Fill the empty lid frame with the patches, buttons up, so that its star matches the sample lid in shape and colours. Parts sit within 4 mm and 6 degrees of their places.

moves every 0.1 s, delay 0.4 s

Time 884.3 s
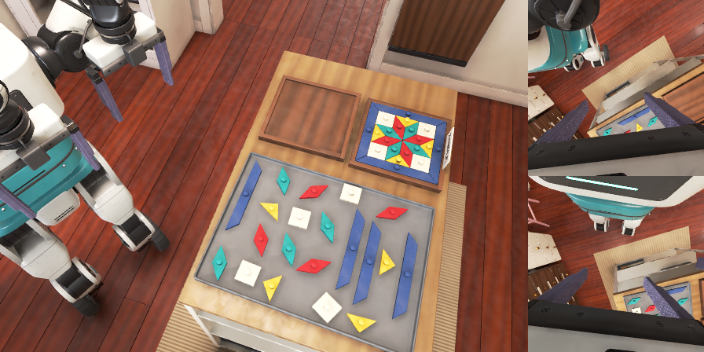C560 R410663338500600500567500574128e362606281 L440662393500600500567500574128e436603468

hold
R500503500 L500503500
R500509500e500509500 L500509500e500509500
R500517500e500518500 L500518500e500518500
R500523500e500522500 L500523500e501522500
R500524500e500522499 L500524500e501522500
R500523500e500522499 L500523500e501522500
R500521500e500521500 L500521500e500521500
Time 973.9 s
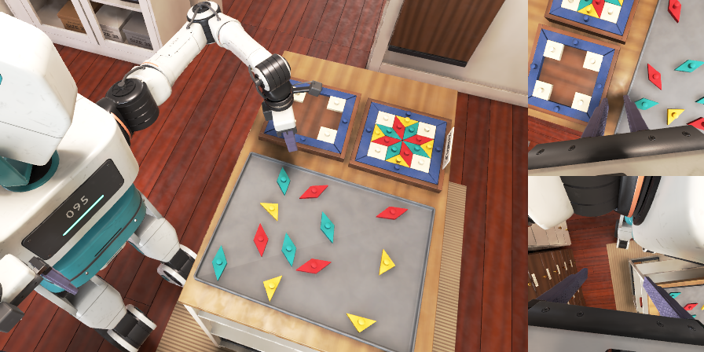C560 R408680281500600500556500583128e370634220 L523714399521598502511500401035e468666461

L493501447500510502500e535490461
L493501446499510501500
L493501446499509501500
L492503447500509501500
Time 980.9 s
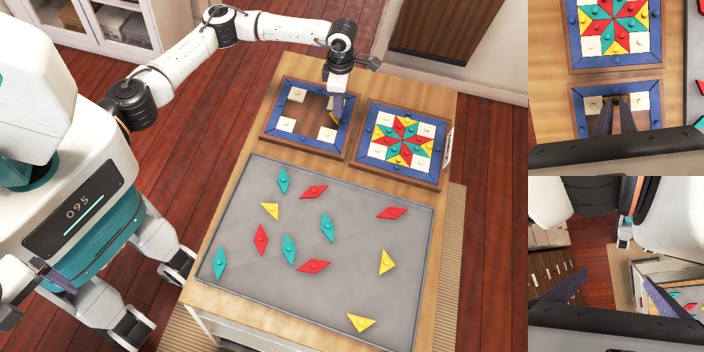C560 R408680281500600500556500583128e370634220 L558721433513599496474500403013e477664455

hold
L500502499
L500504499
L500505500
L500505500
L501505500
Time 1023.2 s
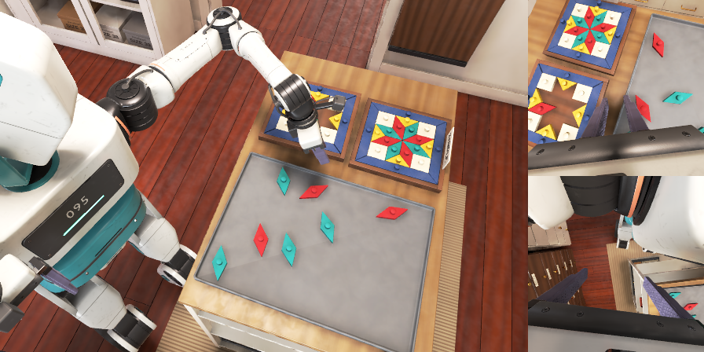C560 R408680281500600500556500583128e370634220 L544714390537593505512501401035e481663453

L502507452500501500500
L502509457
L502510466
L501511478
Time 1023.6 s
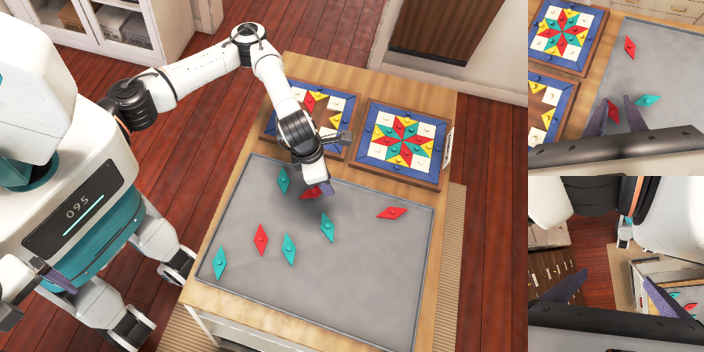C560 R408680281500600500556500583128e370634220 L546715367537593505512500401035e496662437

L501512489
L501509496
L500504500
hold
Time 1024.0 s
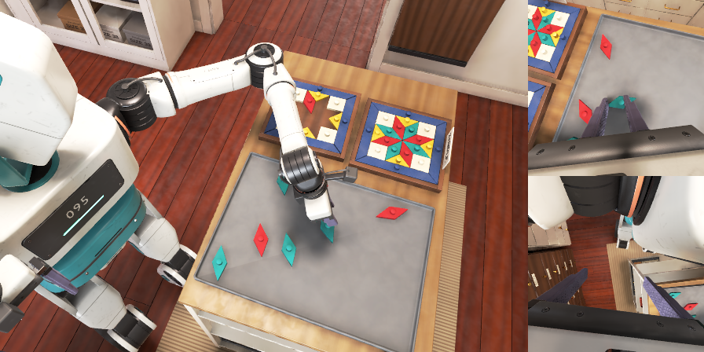C560 R408680281500600500556500583128e370634220 L547719350537593505511501401035e505664421

hold
hold
L500507500
L500513500
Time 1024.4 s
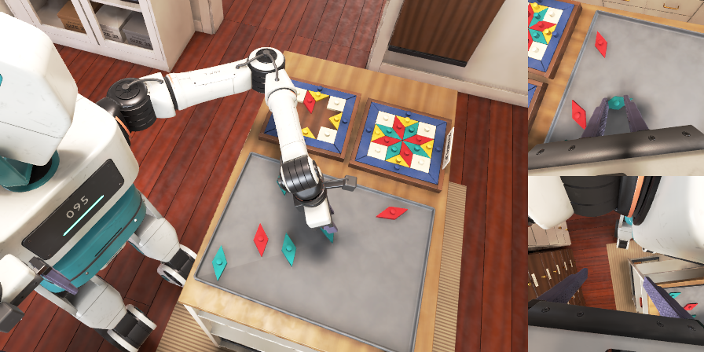C560 R408680281500600500556500583128e370634220 L547722349537593504511500401035e506665419

L500513500
L500510500
L500506500
L500502500
hold
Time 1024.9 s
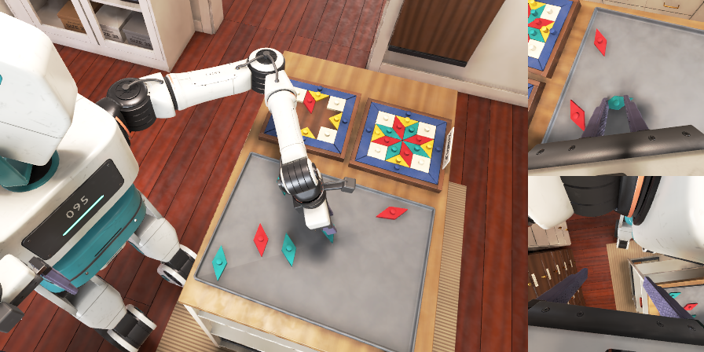C560 R408680281500600500556500583128e370634220 L547725349537593504511500401035e506666419

L500500500500500500472
hold
hold
hold
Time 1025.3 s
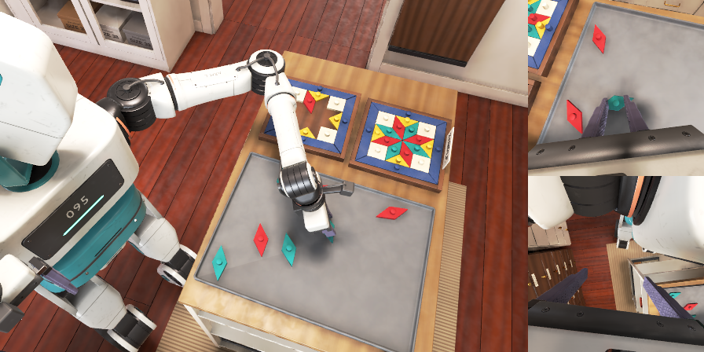C560 R408680281500600500556500583128e370634220 L547728349537593504511500401035e505667419

hold
hold
hold
hold
L500492500500500500504
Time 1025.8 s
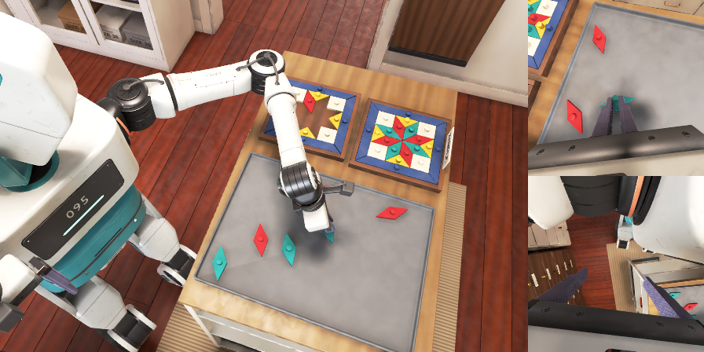C560 R408680281500600500556500583128e370634220 L547728349537593504511500401013e505667419

L500482501
L500475509500503500500
L500473520500506500500
L501477533500510500500
L501485544500513500500
L501490549500514501500
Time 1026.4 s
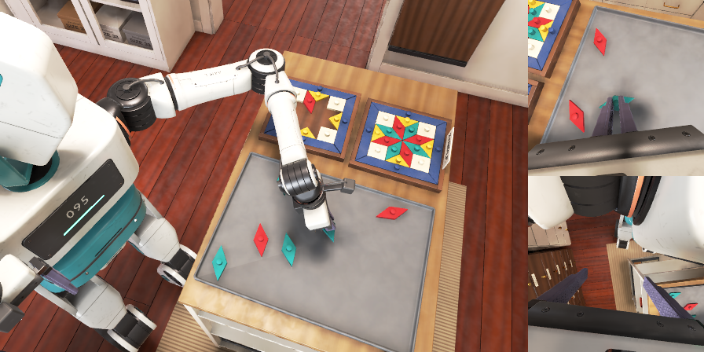C560 R408680281500600500556500583128e370634220 L547724349537593504511500401013e505666419

L501493550500514501500
L501494550500514500500
L501496550500514500500
L501497550501514500500
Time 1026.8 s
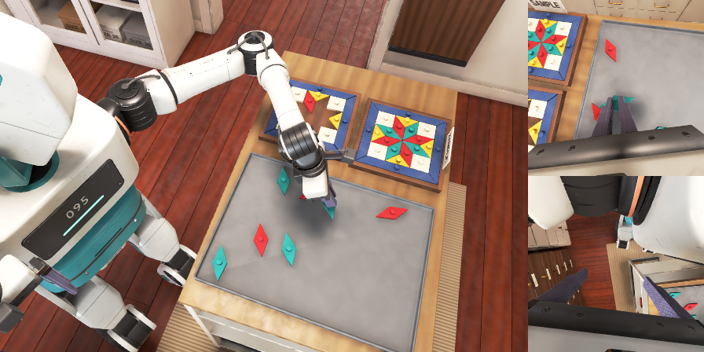C560 R408680281500600500556500583128e370634220 L547715363538593498496500400013e498663434

L501498550501514500500
L501500550500514501500e467504521
L502500551500514501500e470505517
L502501551501514500500e474503513
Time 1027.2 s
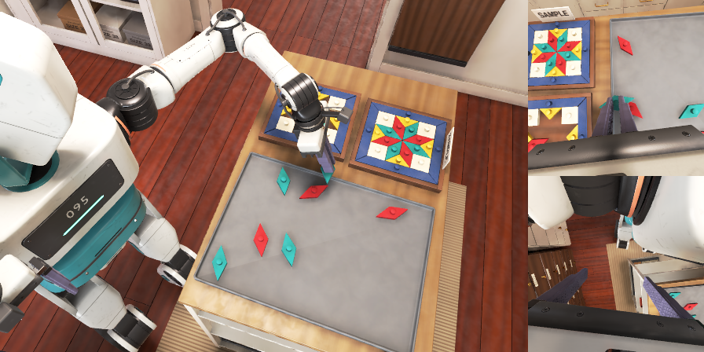C560 R408680281500600500556500583128e370634220 L547712385536593490474499403013e481663453

L501502550501514500500e478502508
L501503550501514500500e483504506
L501504550500514500500
L501507549500513500500
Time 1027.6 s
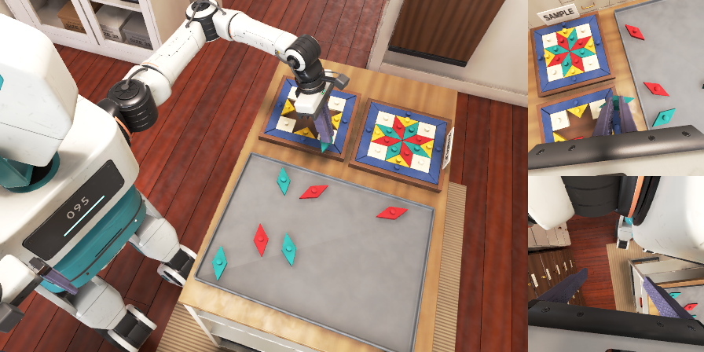C560 R408680281500600500556500583128e370634220 L548711408533593482454499411013e466664462

L501510546501511500500
L501515535501507499500
L501519522501504499500
L501517511
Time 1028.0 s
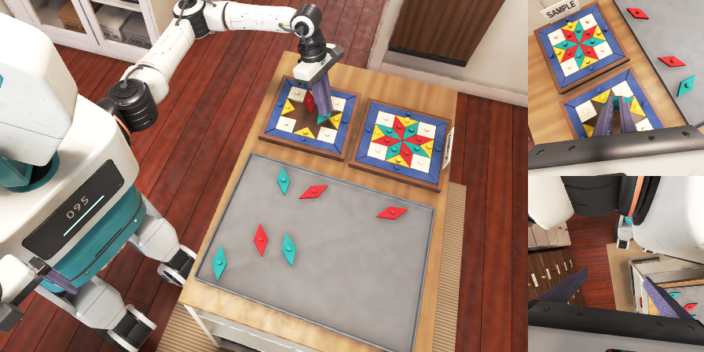C560 R408680281500600500556500583128e370634220 L548713430528593475436499423013e458665465

L500513503
L499507500
hold
L500500500
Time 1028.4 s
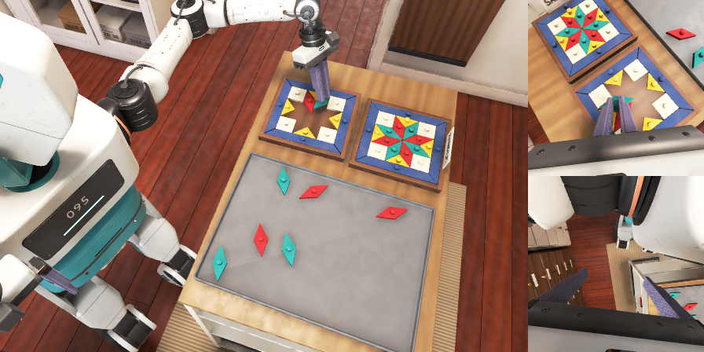C560 R408680281500600500556500583128e370634220 L549719446526593472427500431013e457665465

hold
hold
L500502500
L501503500
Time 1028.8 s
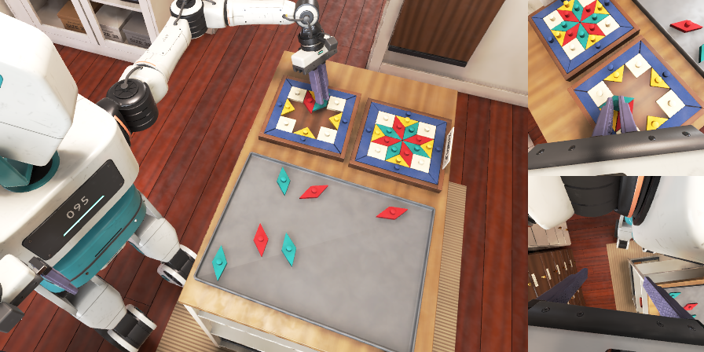C560 R408680281500600500556500583128e370634220 L549723447526593473427500431013e456665465

L500504500
L500505500
L500505501e501504499
L501505501
L501504501
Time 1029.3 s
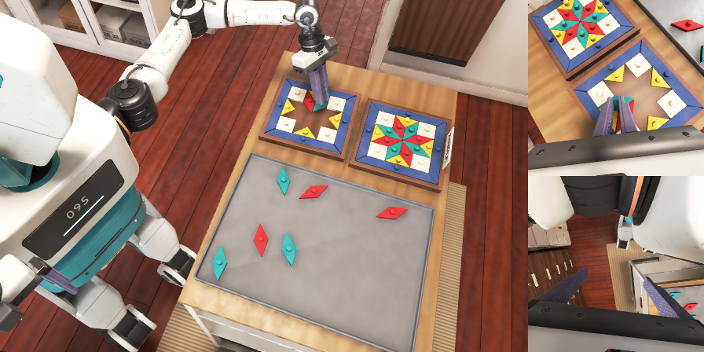C560 R408680281500600500556500583128e370634220 L549723447526593473427500431013e456665465

L500503500
hold
L500501500500501500500
hold
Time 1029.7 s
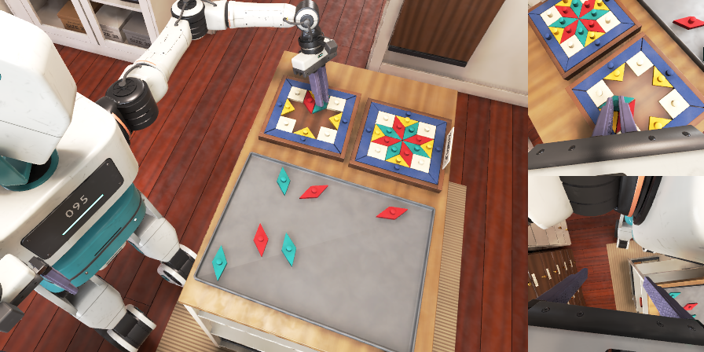C560 R408680281500600500556500583128e370633220 L549726447526593473427500431013e456666465

hold
L500501500500500501510
L500501500500500501509
hold
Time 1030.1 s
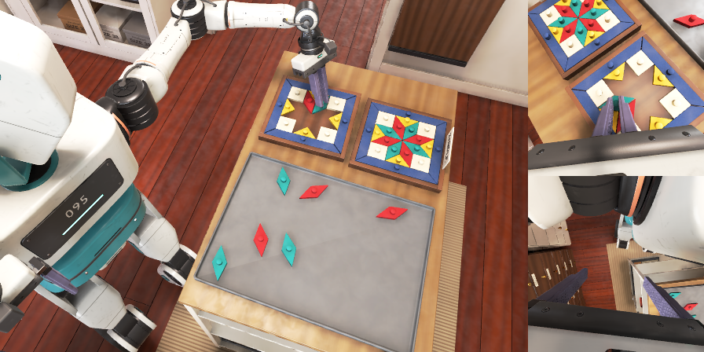C560 R408680281500600500556500583128e370633220 L549726447526593473427501432013e456666465

hold
hold
hold
L500498499
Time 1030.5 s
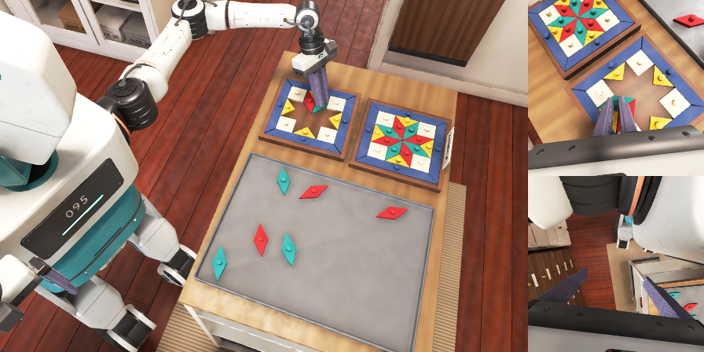C560 R408680281500600500556500583128e370633220 L549726447525593473427500432013e457666465

L500491500
L501483499499500500514
L503475493499499500500
L506472485500498500500
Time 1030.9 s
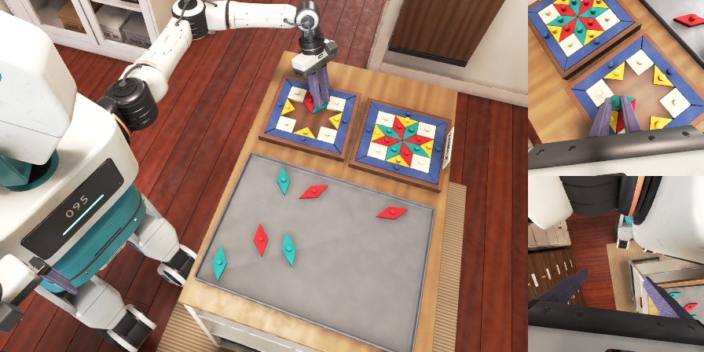C560 R408680281500600500556500583128e370633220 L549726447525593473427500432022e457666465

L513478472501496500500
L519487460500494500500
L521493455500494500500e524500490
L521494454500494500500
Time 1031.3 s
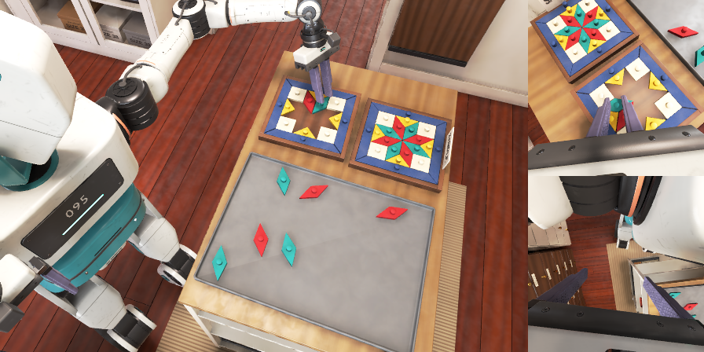C560 R408680281500600500556500583128e370633220 L550718445526593472428500431035e458665465

L521495454500494500500
L521497453500494499500
L521499453500493499500
L521499454500493500500
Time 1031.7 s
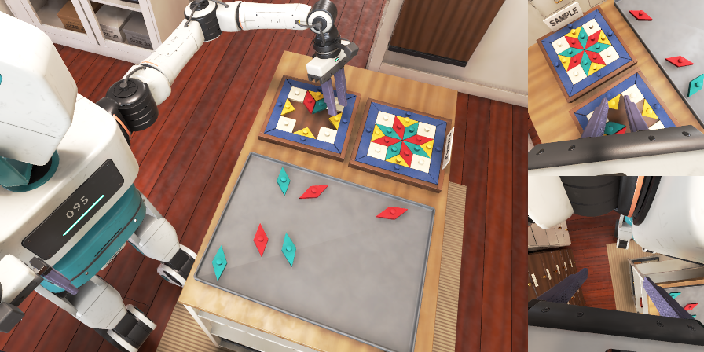C560 R408680281500600500556500583128e370634220 L558712427528593475434500425036e466664462

L522500455499494500500
L522501454499494499500
L521502454500494499500e527496470
L521502454500494499500e527494467
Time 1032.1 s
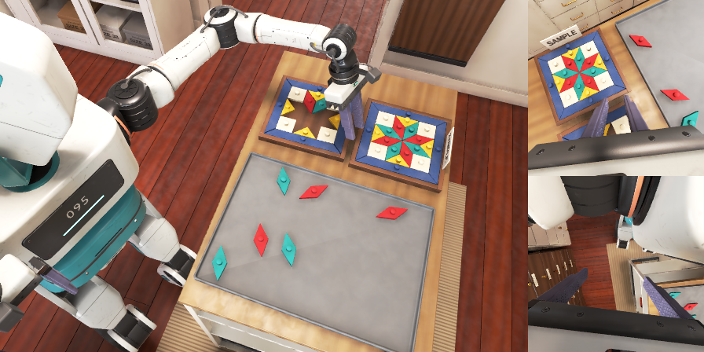C560 R408680281500600500556500583128e370634220 L567711407530593479442500419036e479663454

L521503454500494499500
L521505455500494500500
L521507456500495500500
L519510458500495499500
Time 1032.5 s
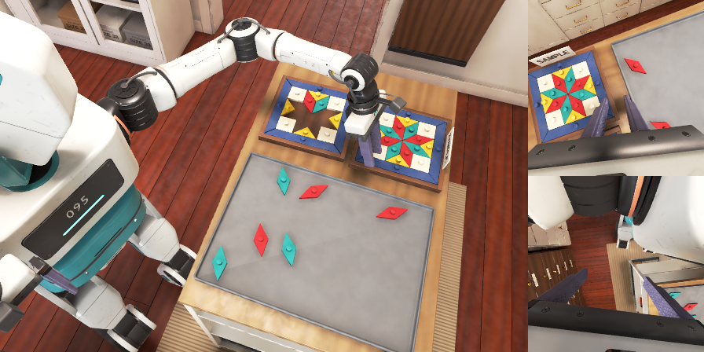C560 R408679281500600500556500583128e370634220 L577711386532593481449500414036e492662441

L514515469
L509519481500499499500
L504518492
L501513498
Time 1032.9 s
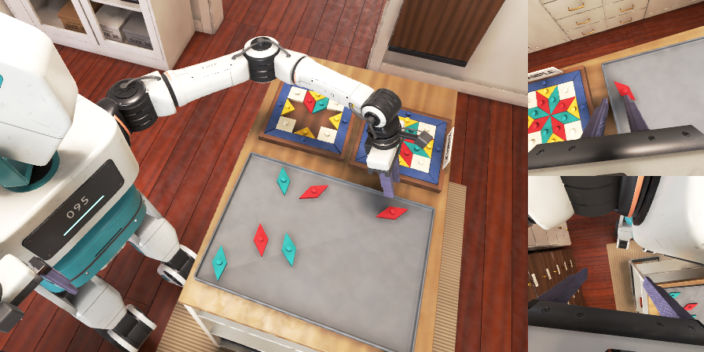C560 R408680281500600500556500583128e370634220 L586714366533593484457500410036e504661424

L500507501
hold
hold
hold
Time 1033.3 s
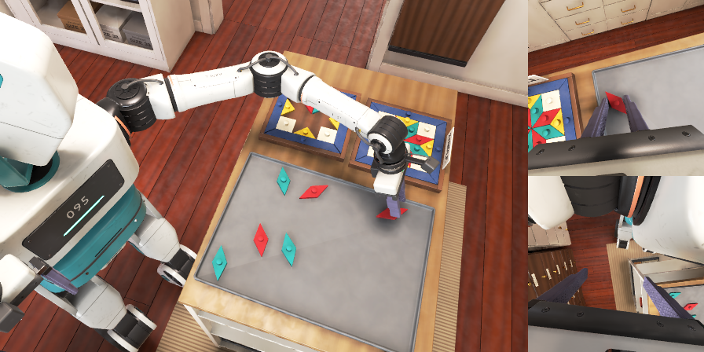C560 R408680281500600500556500583128e370634220 L590721358534593485459500409036e507663414

L500506500
L500512500
L500514500500499500500
L500511500
L500506500
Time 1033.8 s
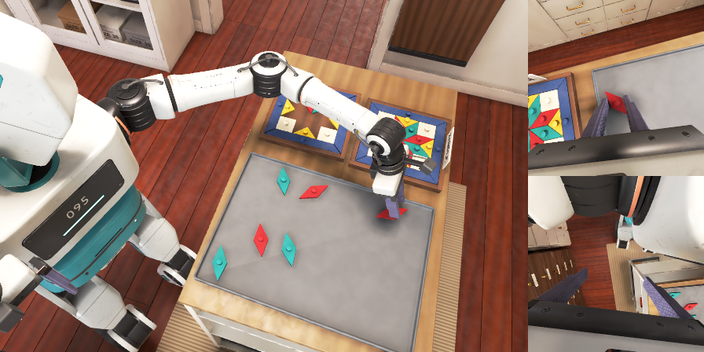C560 R408680281500600500556500583128e370634220 L590723358534593485459500409036e507664415

hold
hold
L500500500500500500472
hold
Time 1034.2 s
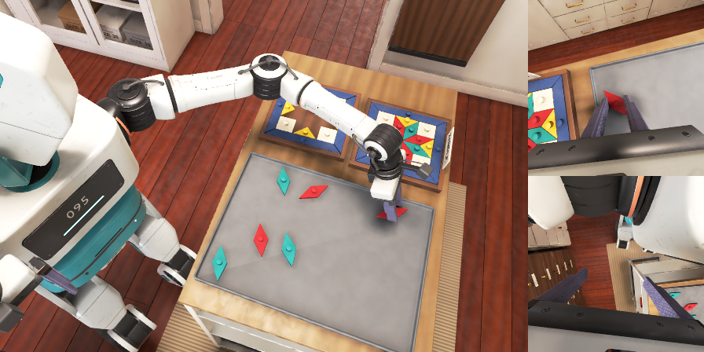C560 R408680281500600500556500583128e370634220 L590728358534593485460500408036e507666415

hold
hold
hold
hold
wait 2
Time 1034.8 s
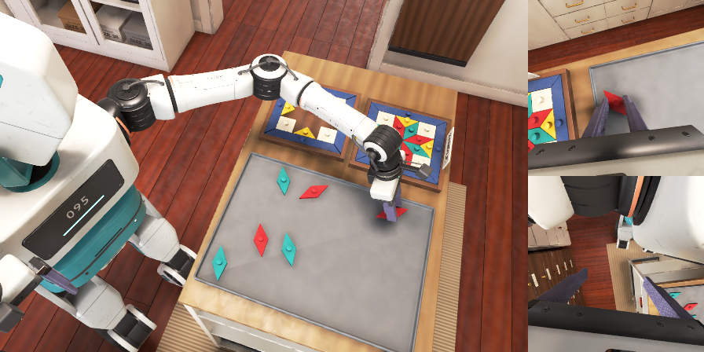C560 R408680281500600500556500583128e370634220 L590728358534593485460500408024e507666415

L500491500
L499481501
L497470505
L494466512500501500500
L488471527500502500500
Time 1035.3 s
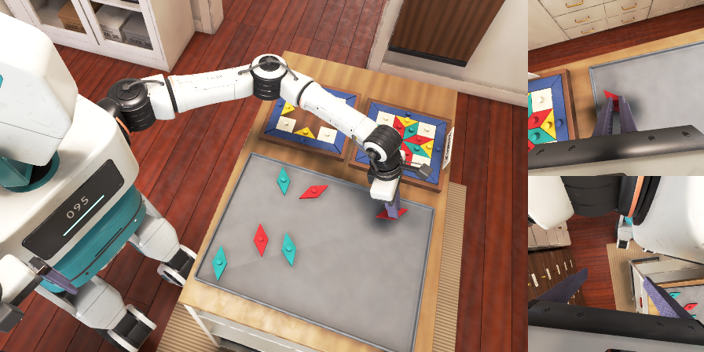C560 R408680281500600500556500583128e370634220 L590728358534593485460500408013e507666415

L482480541500502501500
L479487547500503501500
L478491548500503501500
L477495548500503501500
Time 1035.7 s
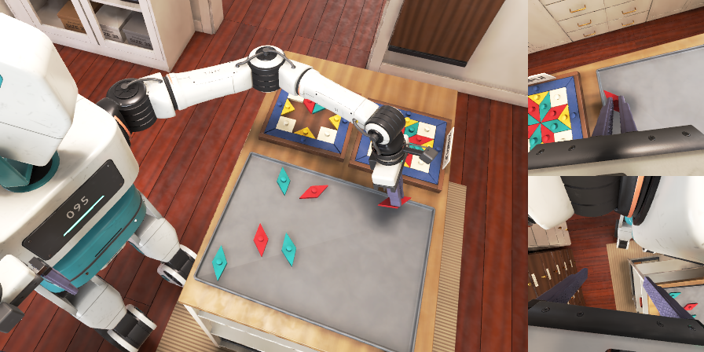C560 R408680281500600500556500583128e370634220 L588715362535592484459500409013e506662418

L477497549500503501500
L478498549500503501500
L478499549500503501500
L478500549500503500500
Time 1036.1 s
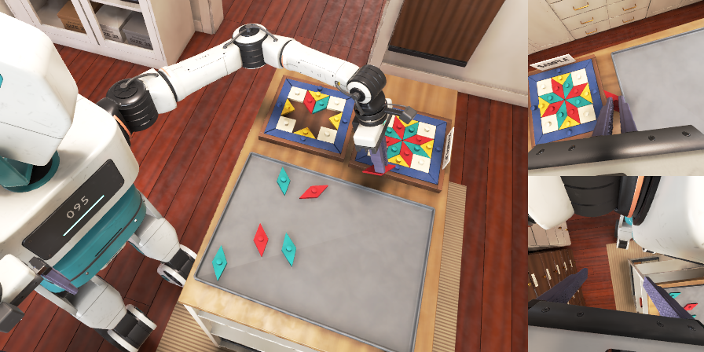C560 R408680281500600500556500583128e370634220 L578709383534593483455500411013e497662435

L478501549500502500500
L477503549500502501500
Re501500500 L478505548500503501500e469505518
L479508548500503501500
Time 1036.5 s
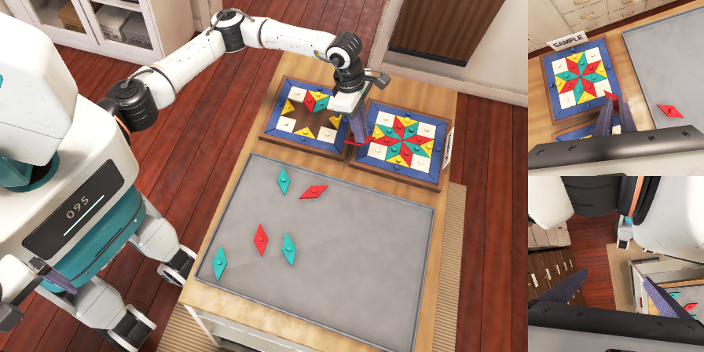C560 R408680281500600500556500583128e370634220 L568708405533593481451500413013e483663451

L480513545
L485521531501501500500
L492526516
L498523506
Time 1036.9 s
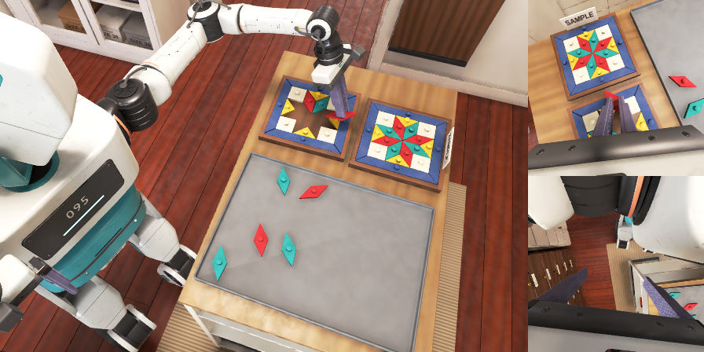C560 R408680281500600500556500583128e370634220 L558710427532592480448500415013e468664461

L500516502
L500508500
hold
L500500500
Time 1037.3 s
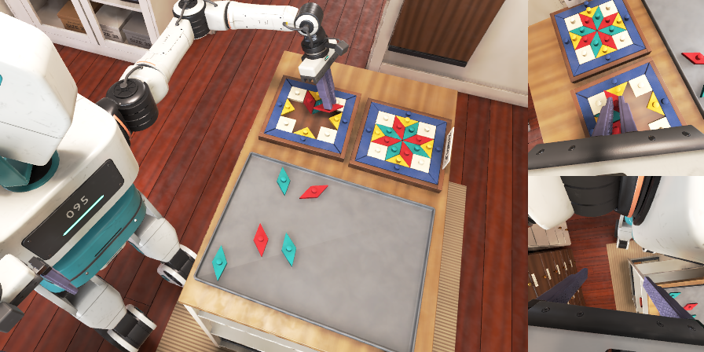C560 R408680281500600500556500583128e370634220 L553719439532593480446500416013e458665465

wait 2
L500501500
L500503500
L500505500
L500505500
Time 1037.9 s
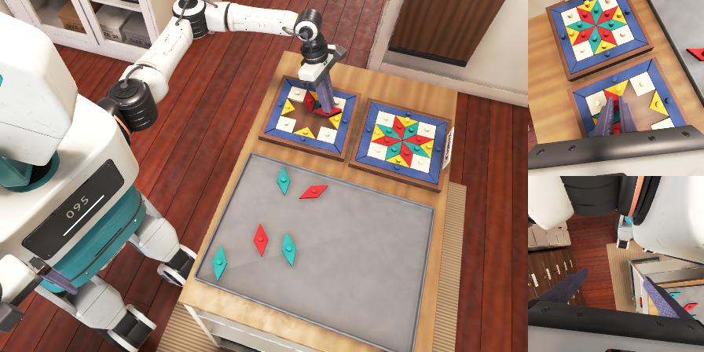C560 R408680281500600500556500583128e370634220 L553723439532593480446500416013e458665465

L501505500
L501505501
L501504501e501504499
L500503500
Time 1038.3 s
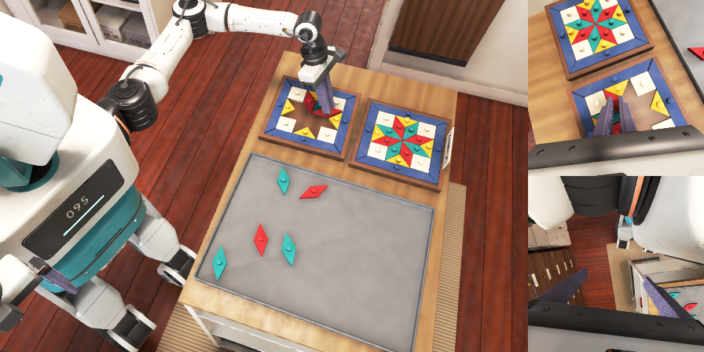C560 R408680281500600500556500583128e370634220 L553724439532593480446500416013e457665465

hold
hold
L500501500499500500510
L500501500499500500509
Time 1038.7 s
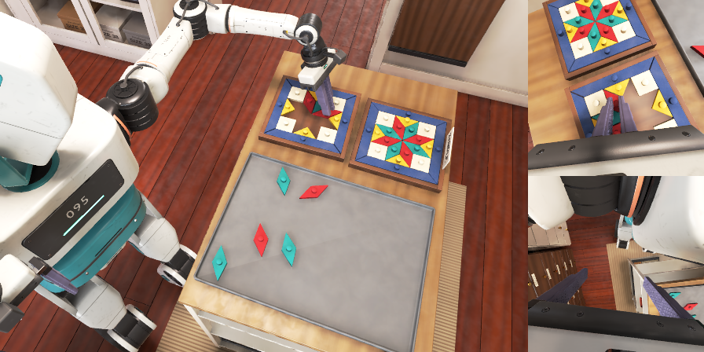C560 R408680281500600500556500583128e370634220 L553726439532593480446500416013e458666465

hold
hold
hold
hold
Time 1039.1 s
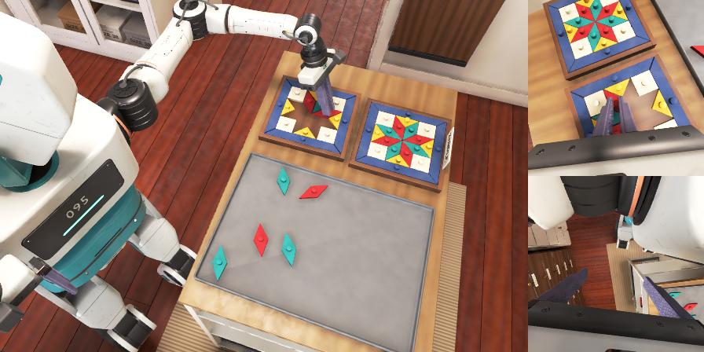C560 R408680281500600500556500583128e370634220 L553726439532592480446500416013e457666465

L500494500
L500486500
L498481492501500501514
L494479478
L490482465
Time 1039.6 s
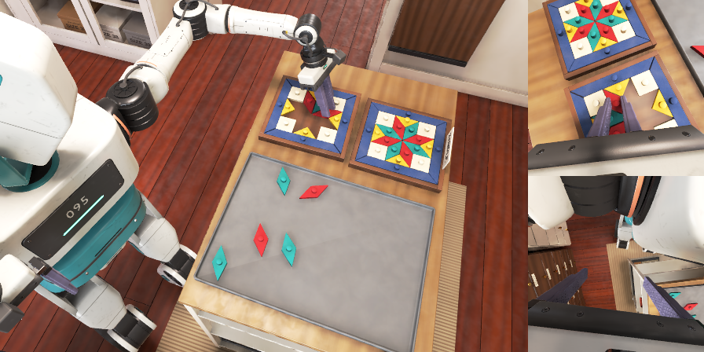C560 R408680281500600500556500583128e370634220 L553726439532592479446500416022e457666465

L487488456501500502500
L485493450e511499495
L485495449501501502500e513501495
L484496449e517500493
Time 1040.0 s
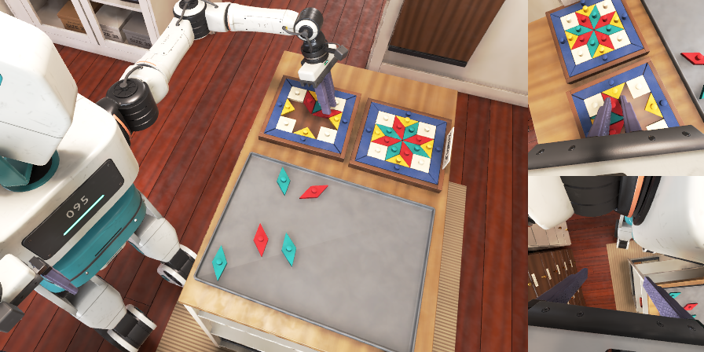C560 R408680281500600500556500583128e370634220 L552719435531593480446500416022e458665465

L485497448500501502500
L485498448500501502500
L485500449501501502500
L485500449
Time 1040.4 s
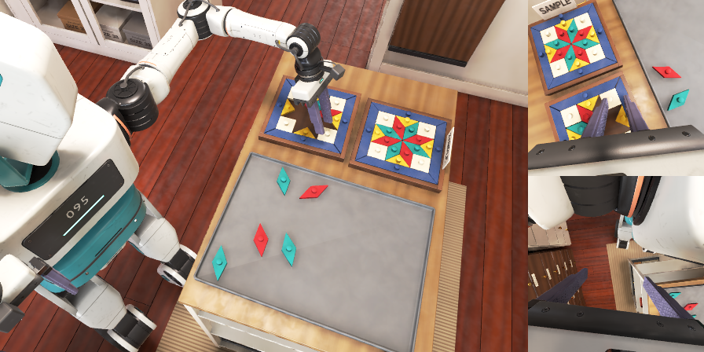C560 R408680281500600500556500583128e370634220 L546715414529594482446500416036e462665463

L484500449500500502500
L484501449500500502500
L485502449501501502500
L485503449e533495466
